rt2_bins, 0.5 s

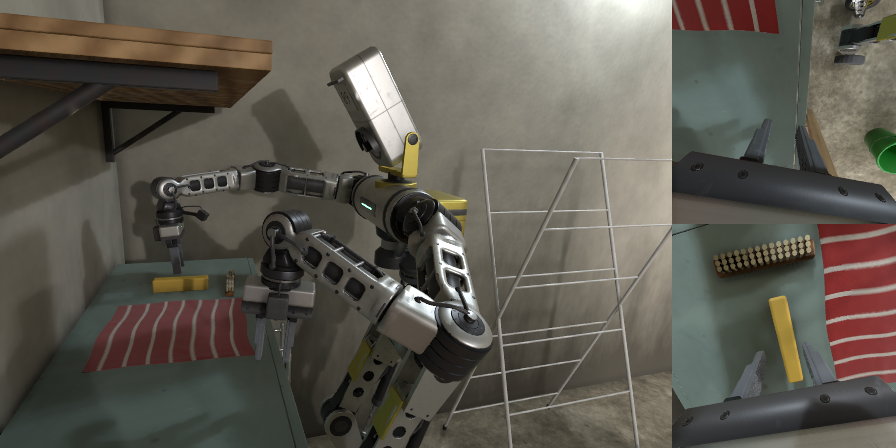R 581 -157 68, -11 3 -99, -2 100 3, 50. L 377 332 80, 11 2 -99, -98 18 -10, 34. Base. Camera 436 929 442, -25 -94 -23, -97 25 4

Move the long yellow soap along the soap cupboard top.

0 124 132 95 128 128 127 139 128 128 128 128 128 128 176 128 128 128
